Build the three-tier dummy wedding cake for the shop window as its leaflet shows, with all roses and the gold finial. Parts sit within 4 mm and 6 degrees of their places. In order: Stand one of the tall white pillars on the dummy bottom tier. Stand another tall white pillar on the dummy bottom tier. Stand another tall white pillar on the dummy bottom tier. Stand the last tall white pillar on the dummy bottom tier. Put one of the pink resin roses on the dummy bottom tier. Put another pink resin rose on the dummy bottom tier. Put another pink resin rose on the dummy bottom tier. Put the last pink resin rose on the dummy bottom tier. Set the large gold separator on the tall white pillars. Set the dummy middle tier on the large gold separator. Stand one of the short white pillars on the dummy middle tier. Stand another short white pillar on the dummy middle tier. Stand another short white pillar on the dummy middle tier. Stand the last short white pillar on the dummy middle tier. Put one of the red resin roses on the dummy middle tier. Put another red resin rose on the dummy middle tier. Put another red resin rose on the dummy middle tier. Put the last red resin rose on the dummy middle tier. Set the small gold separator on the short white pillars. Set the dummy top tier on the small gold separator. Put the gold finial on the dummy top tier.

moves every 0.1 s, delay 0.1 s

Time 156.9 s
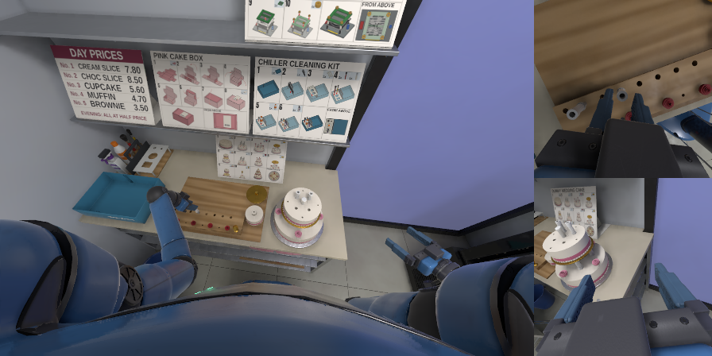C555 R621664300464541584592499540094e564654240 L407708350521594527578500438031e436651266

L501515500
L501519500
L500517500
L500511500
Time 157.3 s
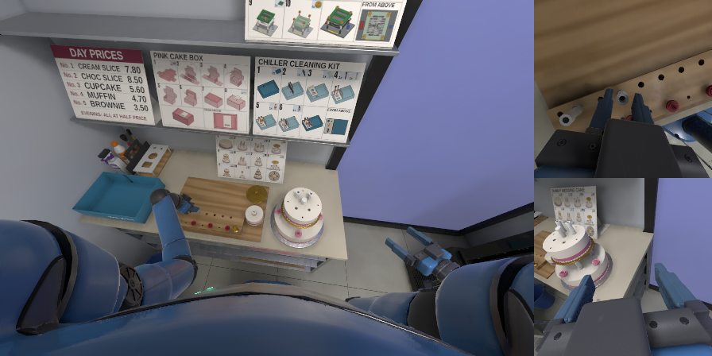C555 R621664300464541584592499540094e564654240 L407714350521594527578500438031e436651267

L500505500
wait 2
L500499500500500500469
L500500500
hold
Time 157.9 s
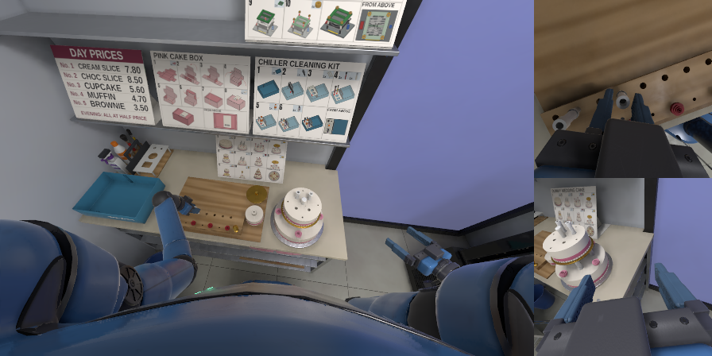C555 R621664300464541584592499540094e564654240 L407717350521594527578500438031e436651267

hold
hold
hold
hold
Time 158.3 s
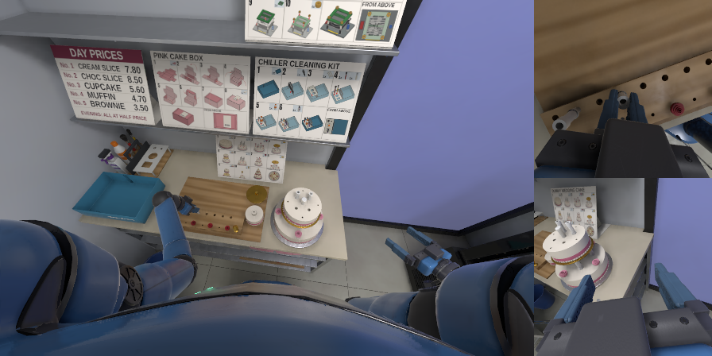C555 R621664300464541584592499540094e564654240 L407718351521594527578500438017e436651267

hold
L500493500
L500485499
L503473499
L509463499
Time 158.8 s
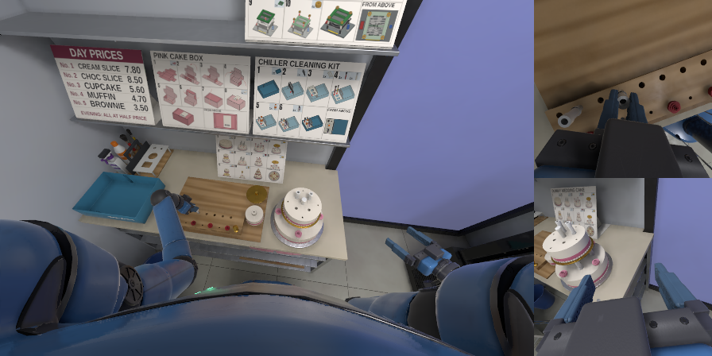C555 R621664300464541584592499540094e565654240 L407713350521594527578500438017e436651266

L522462497500497500500
L536467495500495500500
L546474494500494499500
L550480494500494499500
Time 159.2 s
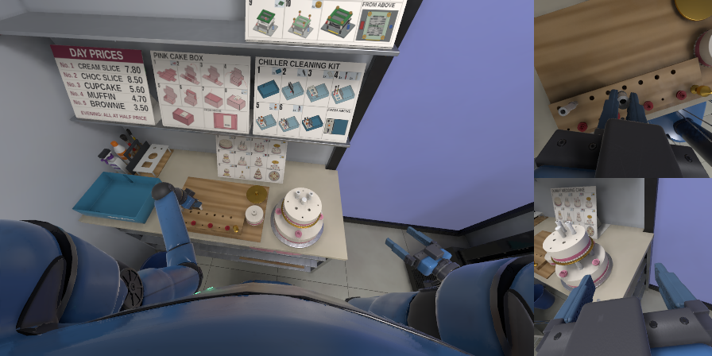C555 R621664300464541584592499540094e565654240 L419697349519594528582501442017e441653262

L552483494500494499500
L552483494500494499500
L552483494500494499500
L552483494500494499500
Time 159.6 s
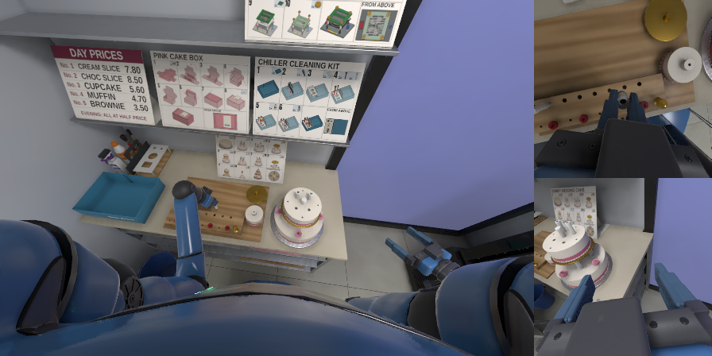C555 R621664300464541584592499540094e564654240 L441690346516594530587501450017e447654254

L551483494500494499500
L552483493500494499500
L552483493499494499500
L551483494499494499500
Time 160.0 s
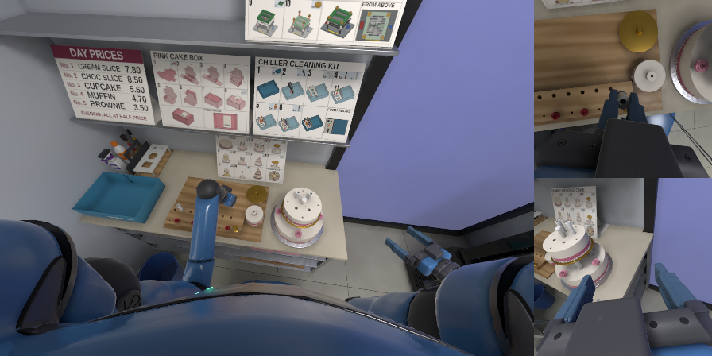C555 R621664300464541584592499540094e564654240 L464682343514594532591501459017e449654250

L551483495500494499500
L552482494500494500500
L552483493500494500500
L552483494500494499500
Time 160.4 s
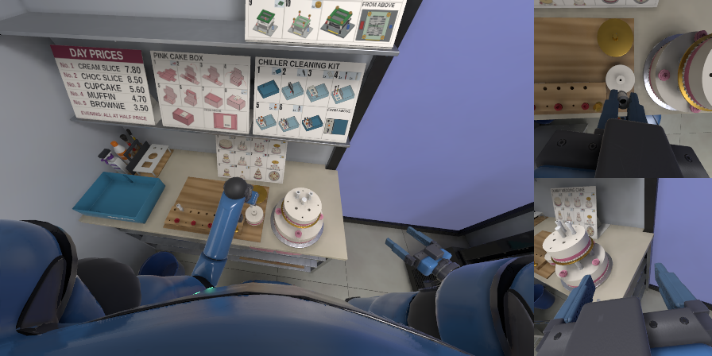C555 R621664300464541584592499540094e564654240 L483675341511594532594501467017e452654254

L551483494500494499500
L551482494500494500500
L551482494500494500500
L551482494500494499500
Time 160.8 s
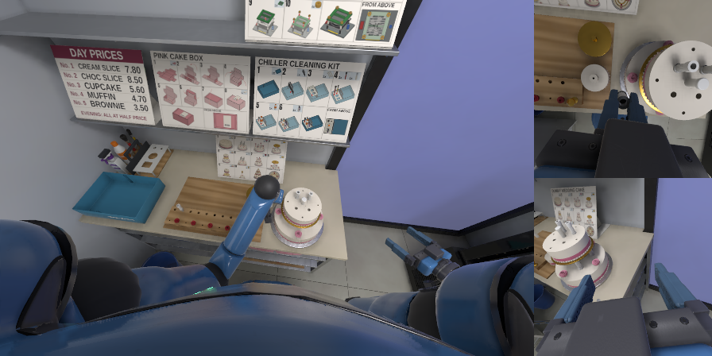C555 R621664300464541584592499540094e564654240 L509667338507594534597501478017e461652262

L550483494499494499500
L550483493499494500500
L551483493500493500500
L549486494500493499500
